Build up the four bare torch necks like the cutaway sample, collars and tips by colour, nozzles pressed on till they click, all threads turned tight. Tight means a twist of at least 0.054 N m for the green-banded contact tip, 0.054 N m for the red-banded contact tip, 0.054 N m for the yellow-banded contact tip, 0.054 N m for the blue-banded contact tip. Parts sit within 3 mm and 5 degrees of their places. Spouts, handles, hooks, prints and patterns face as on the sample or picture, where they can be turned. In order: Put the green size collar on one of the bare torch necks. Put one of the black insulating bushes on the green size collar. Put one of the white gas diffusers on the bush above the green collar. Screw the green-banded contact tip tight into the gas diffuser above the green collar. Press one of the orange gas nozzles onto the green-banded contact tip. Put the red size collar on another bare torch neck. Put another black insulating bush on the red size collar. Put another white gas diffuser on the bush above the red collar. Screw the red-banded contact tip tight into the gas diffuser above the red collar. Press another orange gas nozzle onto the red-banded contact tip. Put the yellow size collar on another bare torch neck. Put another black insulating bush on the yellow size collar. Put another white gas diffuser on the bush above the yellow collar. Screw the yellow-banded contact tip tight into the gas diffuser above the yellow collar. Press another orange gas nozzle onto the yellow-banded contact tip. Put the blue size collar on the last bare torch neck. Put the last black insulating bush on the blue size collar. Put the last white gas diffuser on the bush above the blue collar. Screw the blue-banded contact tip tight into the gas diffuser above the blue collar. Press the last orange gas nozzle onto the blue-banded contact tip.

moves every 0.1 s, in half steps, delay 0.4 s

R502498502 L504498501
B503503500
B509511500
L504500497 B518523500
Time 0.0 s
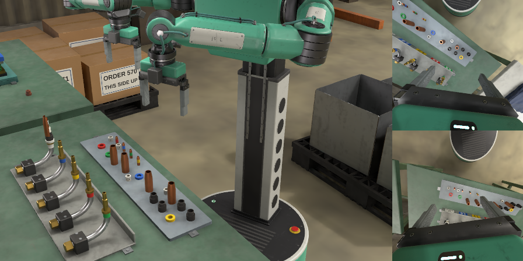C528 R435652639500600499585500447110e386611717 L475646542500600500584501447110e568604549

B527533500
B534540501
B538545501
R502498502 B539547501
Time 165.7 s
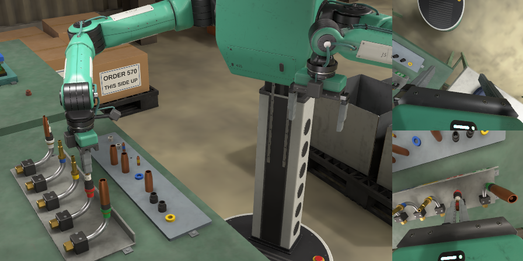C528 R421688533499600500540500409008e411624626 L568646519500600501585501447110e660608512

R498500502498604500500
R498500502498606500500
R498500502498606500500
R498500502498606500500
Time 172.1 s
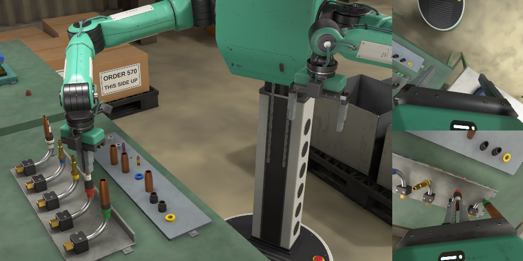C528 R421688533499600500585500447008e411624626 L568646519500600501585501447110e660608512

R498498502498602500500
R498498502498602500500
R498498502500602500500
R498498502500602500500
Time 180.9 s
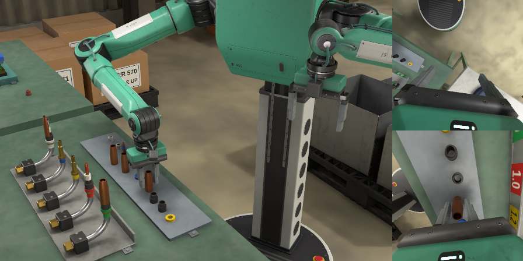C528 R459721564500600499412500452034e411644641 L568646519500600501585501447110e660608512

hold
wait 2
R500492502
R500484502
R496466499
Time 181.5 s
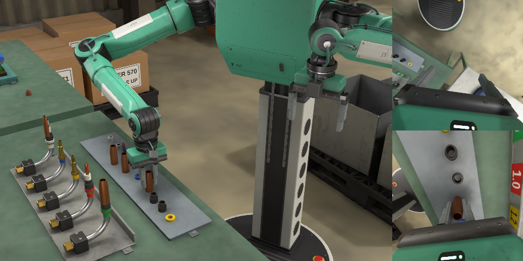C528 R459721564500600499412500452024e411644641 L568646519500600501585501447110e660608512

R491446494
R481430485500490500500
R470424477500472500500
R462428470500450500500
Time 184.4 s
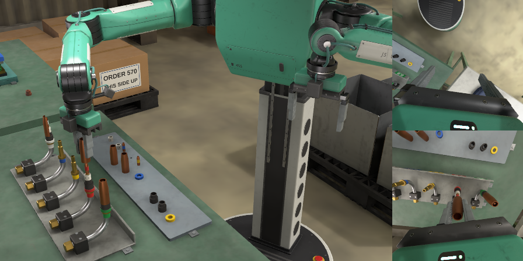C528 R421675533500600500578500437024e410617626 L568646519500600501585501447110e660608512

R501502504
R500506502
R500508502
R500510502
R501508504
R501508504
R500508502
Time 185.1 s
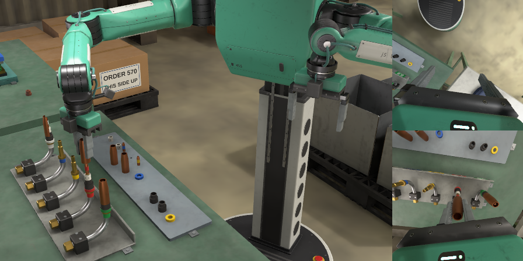C528 R421676533500600500578500437024e410617626 L568646519500600501585501447110e660608512

R500510502
R502510502
R500508502
R500508502
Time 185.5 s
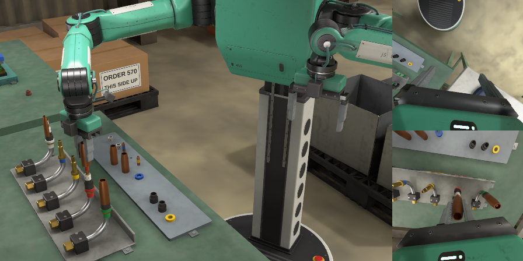C528 R421679533499600500578500437024e410618626 L568646519500600501585501447110e660608512

R500508502
R500508502
R500508502
R501508504
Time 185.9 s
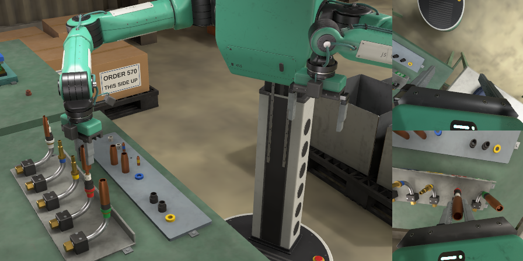C528 R421681533500600500578500437024e410619626 L568646519500600501585501447110e660608512

R501508504
R500508502
R500510502
R502510502
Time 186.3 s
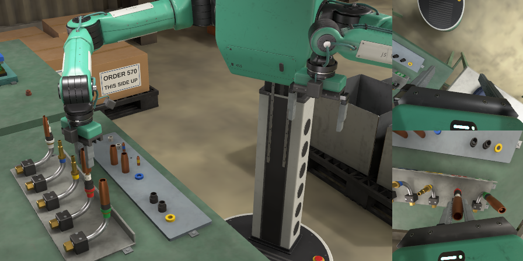C528 R421683533500600500578500437024e411621626 L568646519500600501585501447110e660608512

R502508502
R500506502
hold
hold
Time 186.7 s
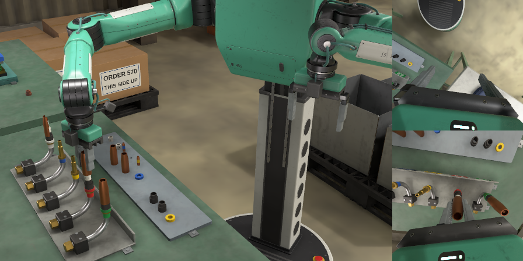C528 R421686533500600500578500437024e411622626 L568646519500600501585501447110e660608512

hold
R501502504
R501506504500502500500
R501510504500516500500
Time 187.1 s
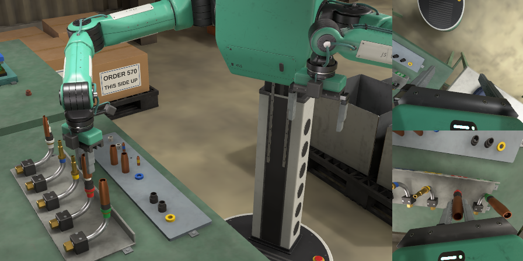C528 R421688533500600500578500437024e411622626 L568646519500600501585501447110e660608512

R502514502500530500500
R502516502500536500500
R501514504500538500500
R501516504500538500500
R501518504500538498500
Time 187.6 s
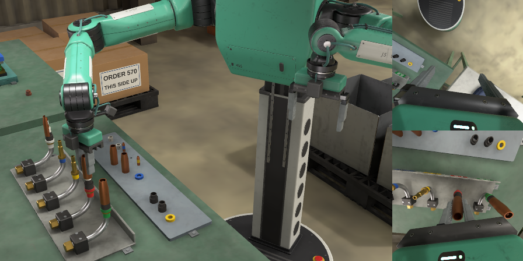C528 R421689533499600500575500433024e411623626 L568646519500600501585501447110e660608512

R501522504500538498500
R501524504500536500500
R501524504502522500500
R501524504
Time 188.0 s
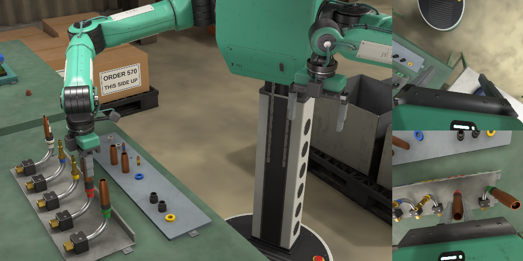C528 R421690533499600499554500416024e411624626 L568646519500600501585501447110e660608512

R501524504
R501528504500502500500
hold
hold
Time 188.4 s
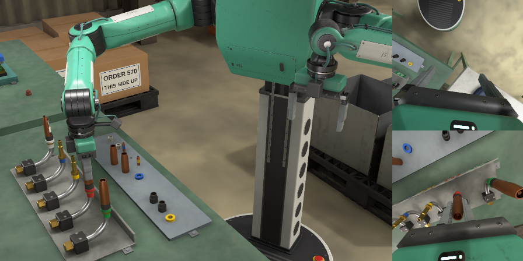C528 R421693533499600499534500406024e412626626 L568646519500600501585501447110e660608512

hold
hold
hold
R499520504
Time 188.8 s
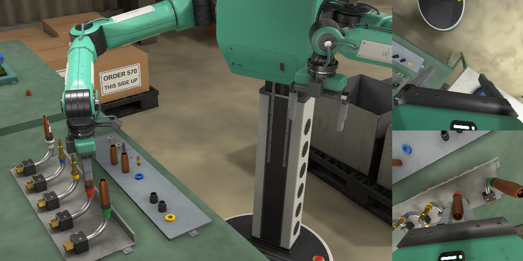C528 R421693533499600499533500405024e412626625 L569646519500600501585501447110e660608512

R501508504
R499498504
R501492504
R501490504
hold
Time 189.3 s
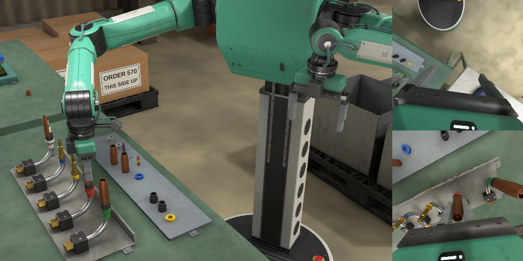C528 R421694533499600499532500405024e412626625 L568646519500600501585501447110e660608512

hold
R503496504
hold
hold
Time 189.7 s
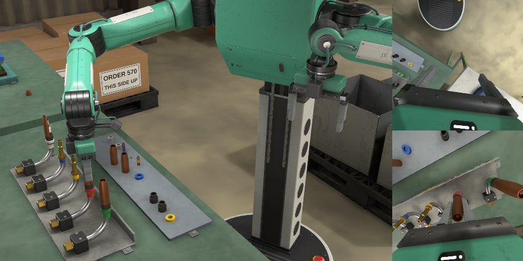C528 R421694533499600500532500405024e411626626 L568646519500600501585500447110e660608512

hold
R500498502
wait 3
R501498504500500500514
hold
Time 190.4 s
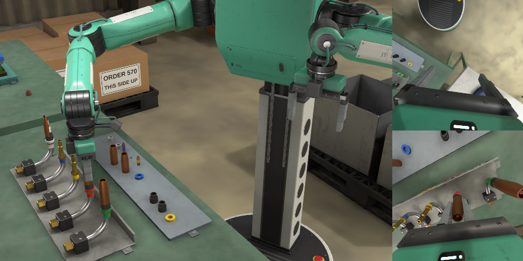C528 R421694533499600499532500405024e411626626 L568646519500600501585501447110e660608512

hold
hold
R500496502
R500484502
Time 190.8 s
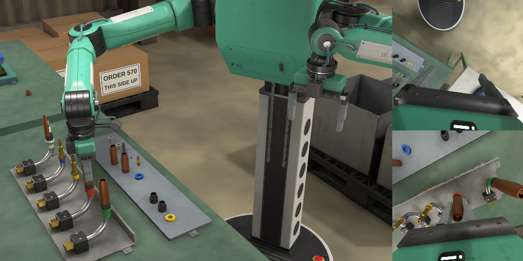C528 R421694533499600499532500405036e411626626 L568646519500600501585501447110e660608512

R501466504
R501446504
R503432504500498500500
R509428503500496500500
R520434500500492500500
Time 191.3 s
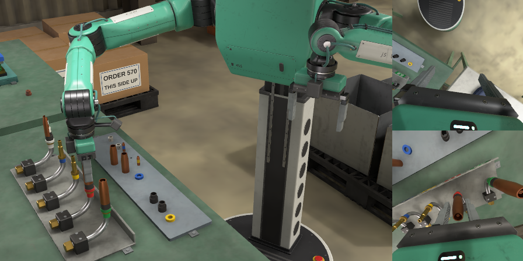C528 R421692533499600499532500405038e411626626 L568646519500600501585501447110e660608512

R540464499500486500500
R558496496500478500500
R571530498502470500500
R577550497502466500500
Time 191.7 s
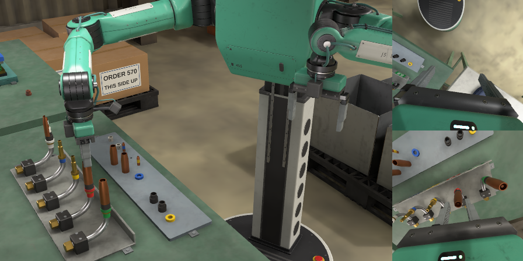C528 R422679533499600499534499406038e410620627 L568646519500600501585500447110e660608512

R579560496500466500500
R580560494498464498500
R579560496500464498500
R579558496500464500500
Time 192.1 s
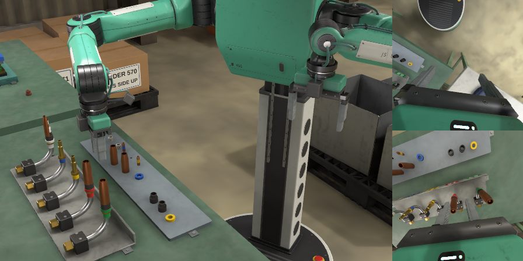C528 R433677532499600500548500412038e412620623 L568646519500600501585501447110e660608512

R577558497500464500500
R577558497500466500500
R574558495498466500500
R571560498498468498500
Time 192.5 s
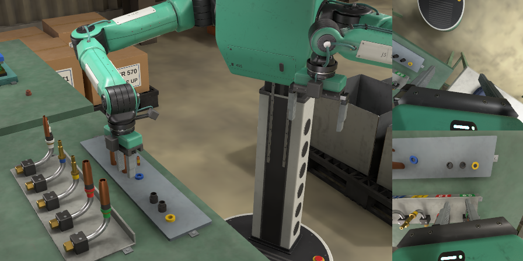C528 R450691531500600500570500428038e416626617 L568646519500600501585501447110e660608512

R557554498500478498500
R540550499500488500500
R522538500
R513530504500498500500
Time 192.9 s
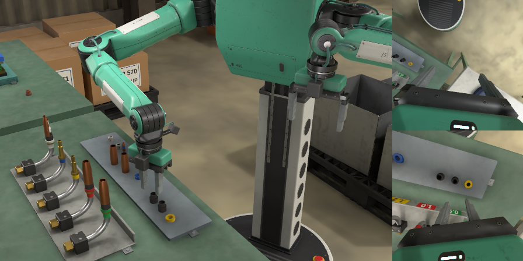C528 R467704529500600500586500449038e422633610 L568646519500600501585501447110e660608512

R502518502
R500508502
R500502502
hold
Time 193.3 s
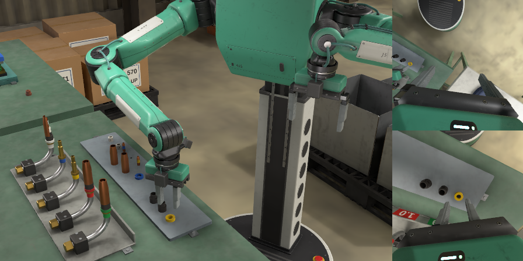C528 R476715528500600499591500459038e427639605 L568646519500600501585501447110e660608512

hold
hold
hold
R498508502
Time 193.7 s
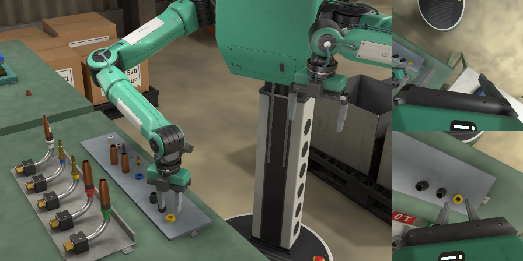C528 R477718528500600500591500460038e428641605 L568646519500600501585501447110e660608512

R498518500
R500528500
R500532500
R498526502
R498516502498502500500
hold
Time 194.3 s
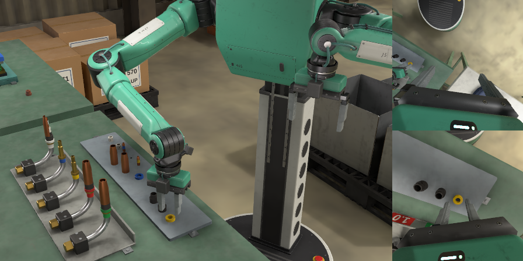C528 R477720528500600500591500459038e429642605 L568646519500600501585501447110e660608512

hold
hold
R498498502500500500462
hold
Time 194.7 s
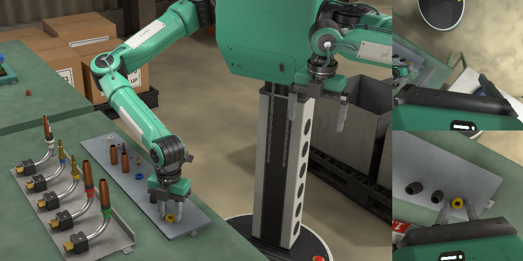C528 R477725528500600499591500459038e430644605 L568646519500600501585501447110e660608512

hold
R501500504
R501494504
R499484504
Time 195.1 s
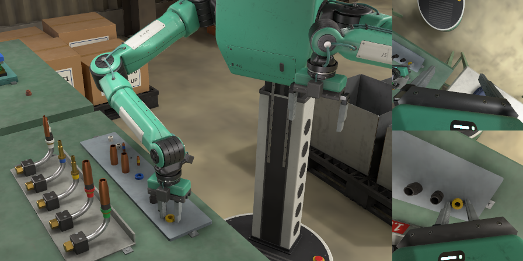C528 R477726528500600499591500459026e430644605 L568646519500600501585501447110e660608512

R491464506
R479444510
R460432517
R440432527500502498500
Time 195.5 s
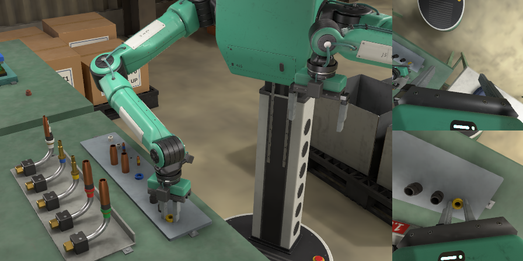C528 R477725528500600499591500459026e430644605 L568646519500600501585501447110e660608512

R421438534500506498500
R411446538502510500500
R407452537500512500500
R409456538500512500500
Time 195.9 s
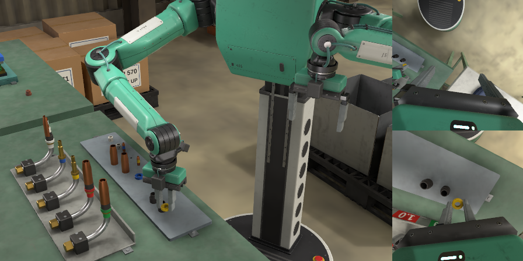C528 R472715529500600499591500459026e425639608 L568646519500600501585501447110e660608512

R407458539500512500500
R407458539502512500500
R405458539500512502500
R407458539500512502500
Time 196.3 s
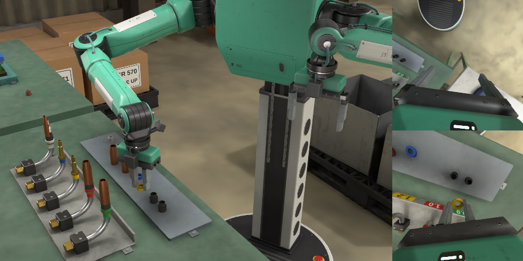C528 R454703537500600499588499453026e415631621 L568646519500600501585501447110e660608512

R409460538500512500500
R409462536500512500500
R414470533500510500500
R430480529500506500500
